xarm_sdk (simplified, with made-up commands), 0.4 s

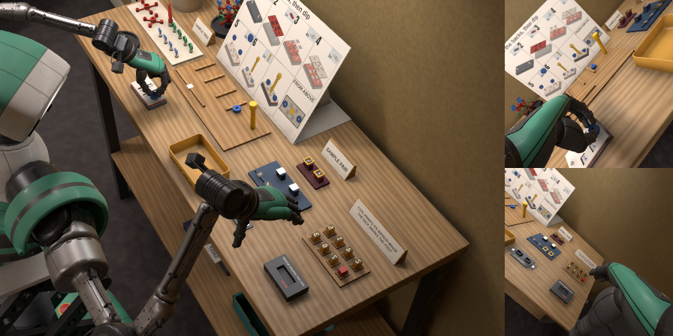R 363 -472 262, 0 0 -100, 100 0 0, 96, tips 15 -12 123, 21 106 124, 4 106 125, -13 107 122, -28 104 102. L 512 192 49, -1 1 -100, -91 42 2, 9, tips 15 -36 124, 24 -59 125, 6 -61 125, -10 -40 66, -22 -39 59. Base. Camera -128 -1064 1292, 41 52 -75, 79 -61 1
right.set_servo_cartesian([363.5, -472.3, 261.6, 180.0, -0.1, 90.0])
right.set_gripper_position(850)
right.move_thumb(14.9, -12.0, 123.1)
right.move_index(21.1, 105.6, 124.2)
right.move_middle(3.9, 106.3, 125.3)
right.move_ring(-12.6, 106.7, 121.6)
right.move_little(-28.2, 104.4, 102.2)
left.set_servo_cartesian([511.6, 191.7, 49.1, 179.1, 0.5, -114.8])
left.set_gripper_position(78)
left.move_thumb(15.2, -36.0, 123.5)
left.move_index(23.9, -59.1, 125.0)
left.move_middle(6.0, -60.5, 125.3)
left.move_ring(-9.7, -40.3, 66.0)
left.move_little(-21.6, -39.1, 59.3)
base.move(0.0, 0.0, 0.0)

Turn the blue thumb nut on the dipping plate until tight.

right.set_servo_cartesian([364.9, -471.8, 261.5, 180.0, 0.0, 90.0])
left.set_servo_cartesian([509.5, 192.1, 37.8, 178.9, -0.5, -156.8])
left.set_gripper_position(215)
left.move_thumb(16.3, -21.3, 126.5)
left.move_index(23.9, -59.7, 124.8)
left.move_middle(6.1, -59.7, 125.5)
left.move_ring(-10.5, -40.0, 66.0)
left.move_little(-21.3, -38.4, 59.3)
base.move(-0.1, 0.0, 0.0)
